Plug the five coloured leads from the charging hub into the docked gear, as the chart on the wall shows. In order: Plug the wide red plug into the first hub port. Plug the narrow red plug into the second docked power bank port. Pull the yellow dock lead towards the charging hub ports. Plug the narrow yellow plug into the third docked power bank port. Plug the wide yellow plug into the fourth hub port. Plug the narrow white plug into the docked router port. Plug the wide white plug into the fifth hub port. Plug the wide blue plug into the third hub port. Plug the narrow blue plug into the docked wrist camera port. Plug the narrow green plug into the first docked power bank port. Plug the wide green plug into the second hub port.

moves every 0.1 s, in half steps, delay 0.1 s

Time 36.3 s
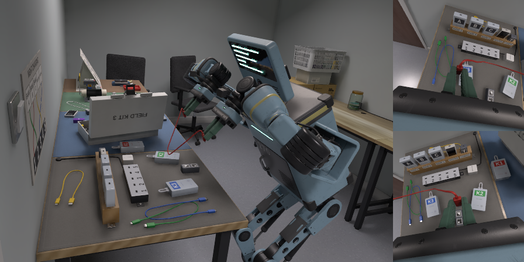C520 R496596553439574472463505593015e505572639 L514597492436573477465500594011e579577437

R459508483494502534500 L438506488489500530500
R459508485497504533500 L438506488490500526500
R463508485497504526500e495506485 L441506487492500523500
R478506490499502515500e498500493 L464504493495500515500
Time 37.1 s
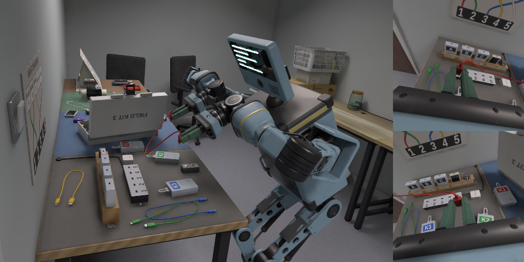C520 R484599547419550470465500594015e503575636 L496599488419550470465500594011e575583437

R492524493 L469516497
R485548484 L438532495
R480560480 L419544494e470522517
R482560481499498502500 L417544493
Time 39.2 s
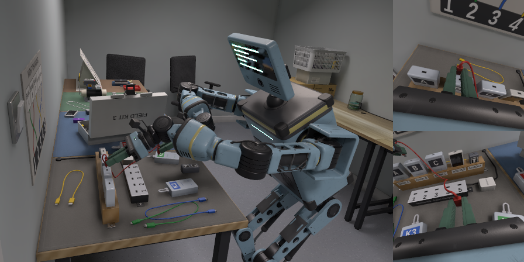C520 R475631537419550469464500593015e497593627 L438620477419550470465500594011e552597460

L498506510
L498506510
L498506510
L500506511499498502500
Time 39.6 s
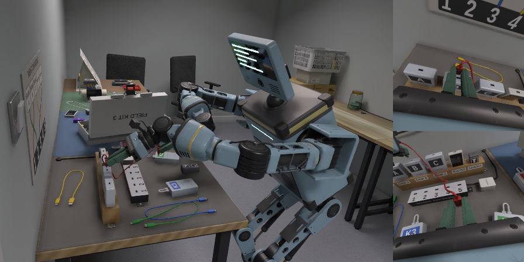C520 R475631537419550469464500593015e497593627 L438621479419550470465500594011e551597461

L500508506
L501510504
L500512500
L500512500
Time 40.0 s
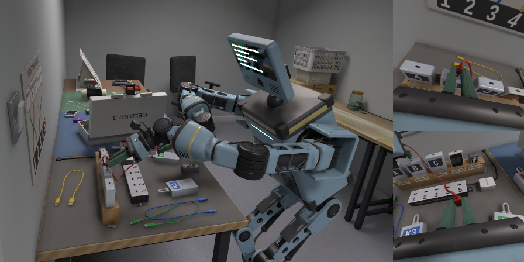C520 R475631537419550469464500593015e497593627 L438623480419550469464500593011e550598462

L501512498
L500514500
L500516500
L500520500
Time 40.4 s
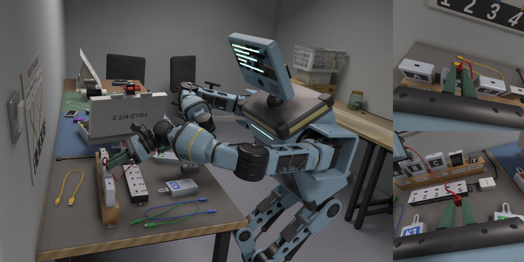C520 R475631537419550469464500593015e497593627 L438624480418549469464500593011e551599462

L500524500
L500528500
L500532500
L500534500
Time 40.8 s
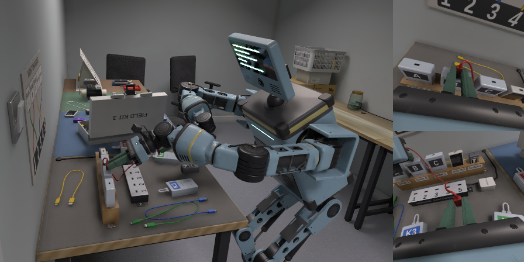C520 R475631537419549469464500593015e497593627 L438626480418548468464500593011e551600461

L500534500
L500538500
L498544499
L496504499501500498500
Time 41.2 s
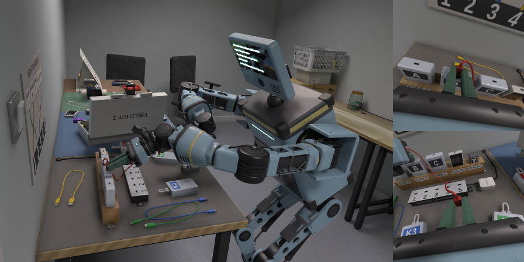C520 R475631537419549469464500593015e497593627 L438626480417546468464499593011e551601461

L496504499501500498500
hold
hold
hold
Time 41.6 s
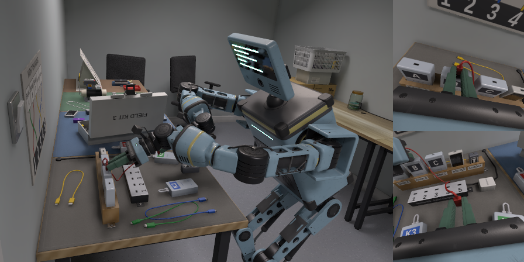C520 R475631537419550469464500593015e497593627 L438626480417546468464499593011e551601461

hold
L498504499500500500519
hold
hold
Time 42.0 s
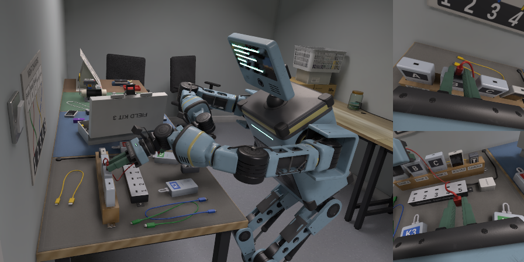C520 R475631537419550469464500593015e497593627 L437626480417546468464500593027e551601461

hold
L509496503
L539478514
R501500498 L568458524
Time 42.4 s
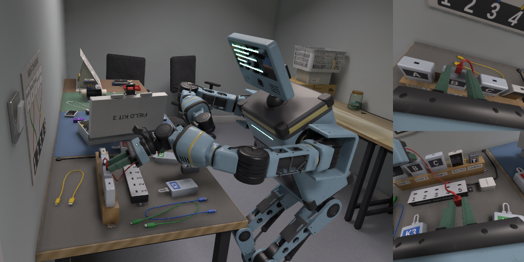C520 R475631537419550469464500593015e497593627 L439626481417546468464500593030e551601460

R506500489 L582450527
R508500477 L583446524501500498500e531466460
R511502464 L584444515e533460463
R515502452 L583442507501502498500e535464462
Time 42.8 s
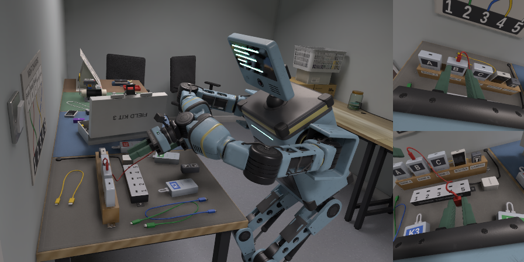C520 R476631533419550469464500593015e497593624 L457614486417546468464499593030e557596452

R517502442 L580440497501504496500e539466463
R517506436 L577438487e543464463
R517508430498500499500 L574436478501502496500
R516510421 L571434468501502496500
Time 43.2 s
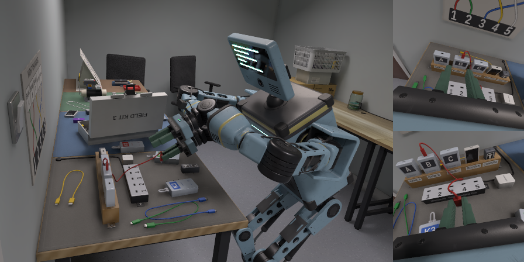C520 R480632520419550469464500593015e497593611 L474601485417548471466499594030e566588443

R514514416e517510417 L569434463501498496500
R509514416e523506419 L567434461501496496500
R498514423 L568438459499496497500
R489516430502500501500 L570444453
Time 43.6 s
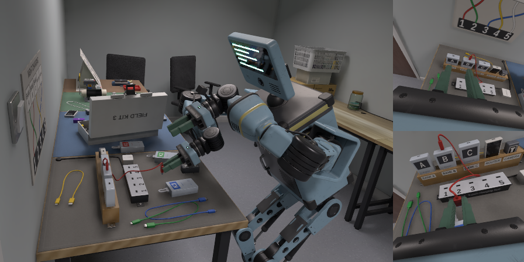C520 R482635502419550469465501594015e501596593 L489586477419550470465499594030e577581436

R480518450 L563464442499498497500
R465510466 L551476435
R438508471 L528490459
R417506470
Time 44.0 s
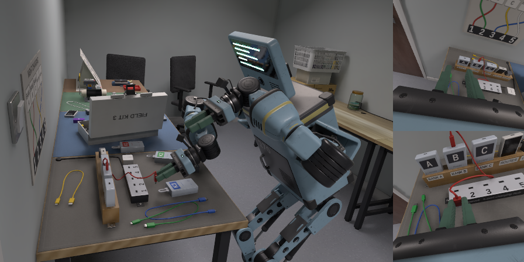C520 R476638491419550470465500594015e505599583 L502579465419550469464500593030e591580428

R424504475
R444500480 L498500499500500500500
R472498490
R492498497
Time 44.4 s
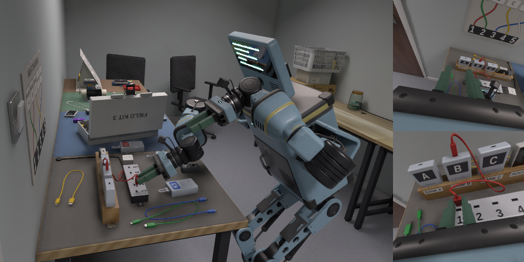C520 R461639486419550470465500594015e507601579 L502579465419550469464500593030e592580428

hold
L499500502
R500502500
R503504499
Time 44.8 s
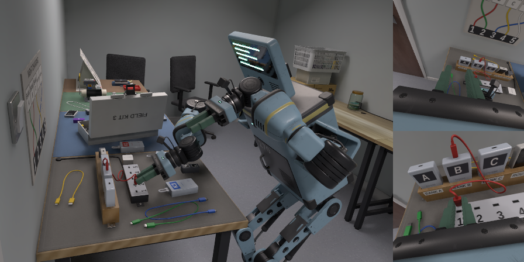C520 R461639486419550469465500594015e507601579 L502579465419550469464500593030e592580428

R506508496500498500500
R506510496
R504510495
R504510495
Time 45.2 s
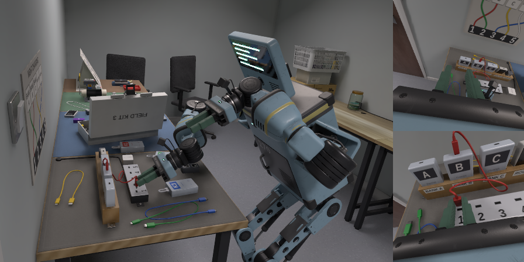C520 R462640485419550469464500593015e507602579 L502579465419550469464500593030e592580428

R503510497
R502510501
R500512500
R500512500
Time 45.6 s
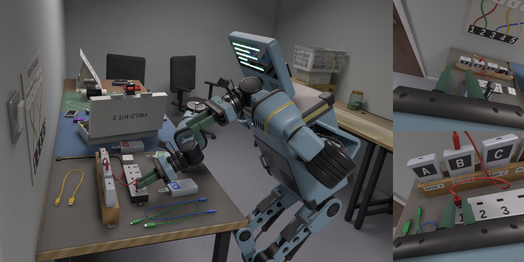C520 R463643485419550469464500593015e508603578 L502579465419550469464500593030e592580428

R500510500
R502512501
R502516501
R502518501
